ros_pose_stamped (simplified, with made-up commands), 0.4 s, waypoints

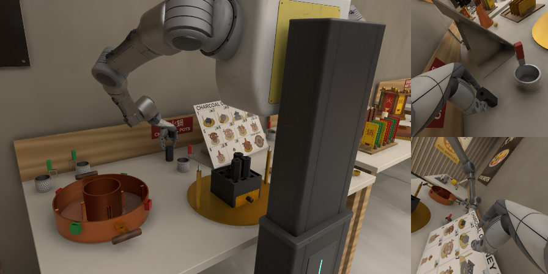R 544 -363 320, 11 41 -91, 24 87 42, 22, tips 14 24 134, 16 77 136, 7 46 80, -11 44 71. L 645 -4 69, 0 0 -100, -8 100 0, 14, tips 15 -28 134, 17 -70 135, 7 -47 75, -11 -43 67. Base. Camera -475 583 577, 77 -54 -34, -57 -82 3
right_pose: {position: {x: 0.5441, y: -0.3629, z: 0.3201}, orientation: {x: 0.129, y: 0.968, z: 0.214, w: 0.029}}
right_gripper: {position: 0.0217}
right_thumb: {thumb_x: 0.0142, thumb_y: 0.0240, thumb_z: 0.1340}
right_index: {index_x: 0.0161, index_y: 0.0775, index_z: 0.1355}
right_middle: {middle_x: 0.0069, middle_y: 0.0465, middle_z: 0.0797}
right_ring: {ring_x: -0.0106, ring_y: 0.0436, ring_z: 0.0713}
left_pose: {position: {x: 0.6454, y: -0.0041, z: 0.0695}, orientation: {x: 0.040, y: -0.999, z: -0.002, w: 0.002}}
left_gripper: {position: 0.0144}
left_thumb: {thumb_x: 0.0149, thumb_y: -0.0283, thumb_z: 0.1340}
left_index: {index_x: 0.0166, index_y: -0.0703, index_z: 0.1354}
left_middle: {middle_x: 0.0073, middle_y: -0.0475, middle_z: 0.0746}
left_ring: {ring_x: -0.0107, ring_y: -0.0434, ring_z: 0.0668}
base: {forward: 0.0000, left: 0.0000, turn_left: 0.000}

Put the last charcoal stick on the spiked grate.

right_pose: {position: {x: 0.5439, y: -0.3630, z: 0.3203}, orientation: {x: 0.136, y: 0.966, z: 0.216, w: 0.031}}
right_thumb: {thumb_x: 0.0142, thumb_y: 0.0235, thumb_z: 0.1339}
right_index: {index_x: 0.0160, index_y: 0.0764, index_z: 0.1355}
right_middle: {middle_x: 0.0068, middle_y: 0.0467, middle_z: 0.0791}
right_ring: {ring_x: -0.0106, ring_y: 0.0434, ring_z: 0.0696}
left_pose: {position: {x: 0.6320, y: -0.0110, z: 0.1455}, orientation: {x: 0.128, y: -0.992, z: -0.003, w: 0.002}}
left_gripper: {position: 0.0008}
left_thumb: {thumb_x: 0.0173, thumb_y: -0.0542, thumb_z: 0.1260}
left_index: {index_x: 0.0203, index_y: -0.0453, index_z: 0.1263}
left_middle: {middle_x: 0.0074, middle_y: -0.0475, middle_z: 0.0706}
left_ring: {ring_x: -0.0107, ring_y: -0.0444, ring_z: 0.0629}
base: {forward: 0.0007, left: 0.0002, turn_left: 0.000}
